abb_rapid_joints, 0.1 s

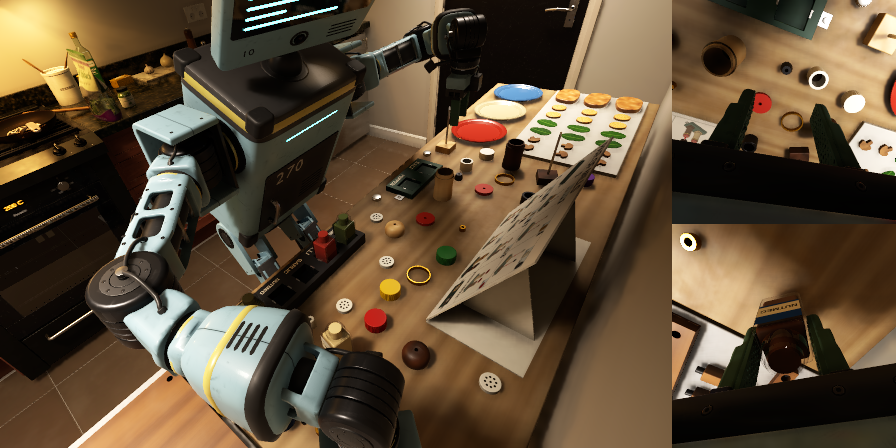R joints 114 50 -90 68 -91 87 -116, 601 -424 916, 1 0 -100, 72 70 1, 44. L joints 128 83 -81 130 -76 105 -126, 345 378 1043, 1 1 -100, -9 100 1, 55. Torso joints 413. Base. Camera 705 -541 1479, -53 56 -64, 78 62 -10
T_ROB_R: MoveAbsJ [113.7,50.5,-89.9,68.3,-90.8,87.2,-116.4], vmax, fine, tool0;
T_ROB_R: g_MoveTo 43.6;
T_ROB_L: MoveAbsJ [127.8,83.3,-80.5,130.0,-75.6,105.3,-126.3], vmax, fine, tool0;
T_ROB_L: g_MoveTo 54.6;
Set_torso [412.9];
Set_base [0.0,0.0,0.0];

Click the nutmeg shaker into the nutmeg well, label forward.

T_ROB_R: MoveAbsJ [116.4,53.2,-88.5,75.8,-89.1,91.6,-121.1], vmax, fine, tool0;
T_ROB_R: g_MoveTo 34.0;
